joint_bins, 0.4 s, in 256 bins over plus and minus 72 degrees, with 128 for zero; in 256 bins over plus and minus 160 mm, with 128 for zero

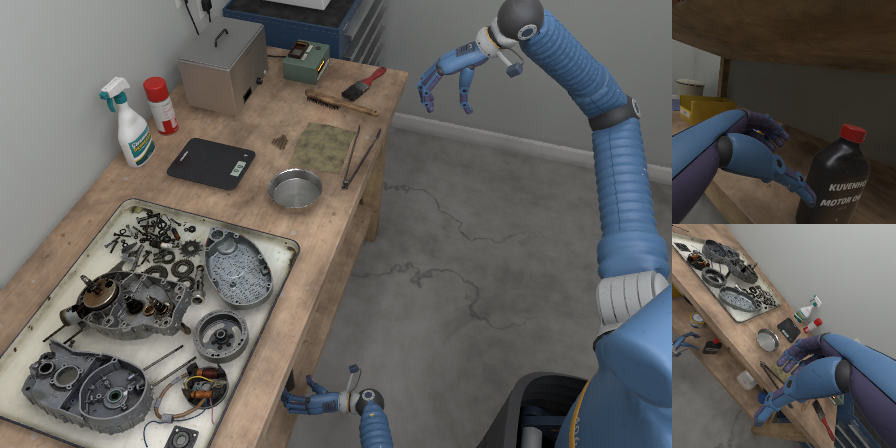R joints 148 83 -91 112 101 -96 23, 507 -527 1236, 0 1 -100, 99 17 0, 70, tips 14 -1 143, 23 84 142, 6 84 142, -11 84 138. L joints 42 8 -79 72 -49 -74 163, 767 -128 410, 82 -37 -44, -52 -80 -30, 79, tips 15 6 143, 22 -89 143, 5 -88 143, -11 -89 138. Torso joints 223. Camera 451 463 1978, 20 -61 -77, -95 -31 0

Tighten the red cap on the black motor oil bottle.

128 128 128 128 128 128 128 153 128 128 128 128 128 128 128 128 128 128 128 128 123 136 127 150 127 118 120 191 128 128 128 128 128 128 128 128 128 128 127 128 128
